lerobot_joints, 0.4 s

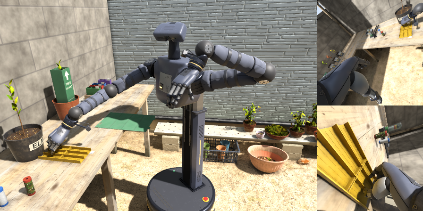R joints 69 9 -70 47 38 -45 -11, 779 -79 25, 38 -37 -85, 69 72 0, 21, tips 14 21 125, 15 72 126, 6 43 74, -10 40 66, -21 39 59. L joints 62 119 -27 127 113 -76 21, 317 411 350, 0 0 -100, -100 0 0, 96, tips 15 12 123, 21 -106 124, 4 -106 125, -13 -107 122, -28 -104 102. Torso joints 687. Base. Camera 838 1084 688, -48 -79 -39, -84 54 -4
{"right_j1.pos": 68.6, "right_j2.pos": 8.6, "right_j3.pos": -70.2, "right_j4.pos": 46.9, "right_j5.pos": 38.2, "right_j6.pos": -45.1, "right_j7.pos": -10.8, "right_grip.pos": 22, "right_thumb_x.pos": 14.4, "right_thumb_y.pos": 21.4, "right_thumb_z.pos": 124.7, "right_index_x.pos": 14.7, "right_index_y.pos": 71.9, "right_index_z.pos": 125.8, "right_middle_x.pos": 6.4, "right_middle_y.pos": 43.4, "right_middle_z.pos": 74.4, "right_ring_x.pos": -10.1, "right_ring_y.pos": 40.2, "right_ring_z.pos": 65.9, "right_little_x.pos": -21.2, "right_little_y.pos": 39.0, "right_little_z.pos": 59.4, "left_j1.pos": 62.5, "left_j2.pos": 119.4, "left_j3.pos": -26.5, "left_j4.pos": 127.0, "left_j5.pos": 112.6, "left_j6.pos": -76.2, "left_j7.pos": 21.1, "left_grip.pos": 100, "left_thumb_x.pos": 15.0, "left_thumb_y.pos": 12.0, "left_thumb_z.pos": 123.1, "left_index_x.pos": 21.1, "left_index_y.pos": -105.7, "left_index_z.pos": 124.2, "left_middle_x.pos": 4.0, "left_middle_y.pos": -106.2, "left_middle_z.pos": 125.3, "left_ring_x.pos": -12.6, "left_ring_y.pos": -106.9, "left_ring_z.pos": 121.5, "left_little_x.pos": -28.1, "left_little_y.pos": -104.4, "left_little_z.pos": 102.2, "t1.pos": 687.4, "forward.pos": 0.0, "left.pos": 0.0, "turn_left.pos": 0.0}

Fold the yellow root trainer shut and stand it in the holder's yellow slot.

{"right_j1.pos": 66.9, "right_j2.pos": 9.5, "right_j3.pos": -70.8, "right_j4.pos": 52.7, "right_j5.pos": 34.2, "right_j6.pos": -47.8, "right_j7.pos": -5.6, "right_grip.pos": 21, "right_thumb_x.pos": 16.2, "right_thumb_y.pos": 22.2, "right_thumb_z.pos": 124.0, "right_index_x.pos": 15.0, "right_index_y.pos": 69.8, "right_index_z.pos": 125.0, "right_middle_x.pos": 6.4, "right_middle_y.pos": 43.4, "right_middle_z.pos": 71.8, "right_ring_x.pos": -10.1, "right_ring_y.pos": 40.2, "right_ring_z.pos": 64.4, "right_little_x.pos": -21.2, "right_little_y.pos": 39.0, "right_little_z.pos": 57.9, "left_j1.pos": 62.6, "left_j2.pos": 119.5, "left_j3.pos": -26.6, "left_j4.pos": 127.0, "left_j5.pos": 112.7, "left_j6.pos": -76.2, "left_j7.pos": 21.0, "left_grip.pos": 100, "left_thumb_x.pos": 15.0, "left_thumb_y.pos": 11.9, "left_thumb_z.pos": 123.1, "left_index_x.pos": 21.1, "left_index_y.pos": -105.6, "left_index_z.pos": 124.2, "left_middle_x.pos": 4.0, "left_middle_y.pos": -106.2, "left_middle_z.pos": 125.3, "left_ring_x.pos": -12.6, "left_ring_y.pos": -106.9, "left_ring_z.pos": 121.5, "left_little_x.pos": -28.2, "left_little_y.pos": -104.4, "left_little_z.pos": 102.2, "t1.pos": 687.2, "forward.pos": 0.0, "left.pos": 0.0, "turn_left.pos": 0.0}
